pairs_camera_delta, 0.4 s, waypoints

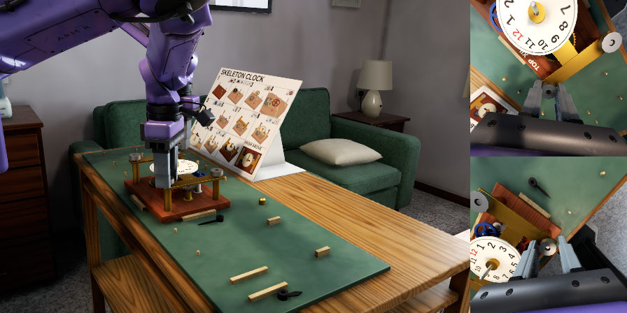R -138 43 802, -2 95 30, -16 29 -94, 36. L -142 -34 1012, -3 95 30, -95 -11 28, 26. Base. Camera 1179, 3 -95 -30

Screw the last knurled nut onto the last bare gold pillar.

R: position x=+0 y=+0 z=+0 rotation rx=+1.5 ry=-56.4 rz=-17.6 | L: position x=+0 y=+6 z=+2 grip=-26 | base forward=+0 left=+0 turn_left=+0.0
